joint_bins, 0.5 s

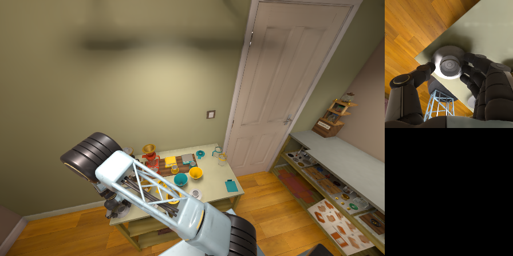R joints -43 57 -8 98 15 26 81, 601 414 37, 0 0 -100, 57 -82 0, 62, tips 0 -44 176, 30 41 178, 0 41 178, -30 41 178. Torso joints 632. Base. Camera 18 163 1000, 73 -38 -58, -46 -89 0

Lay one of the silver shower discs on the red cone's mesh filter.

128 128 128 128 128 128 128 81 128 136 127 128 122 128 128 123 127 128 122 128 128 128 128 128
